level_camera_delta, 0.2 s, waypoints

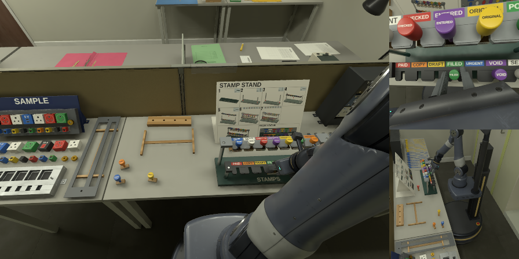R 312 600 321, -12 91 40, 96 0 29, 31. Head -3 50. Camera 717, 0 77 64, 100 0 0

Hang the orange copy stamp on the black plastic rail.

R499495500500500500506 E499500
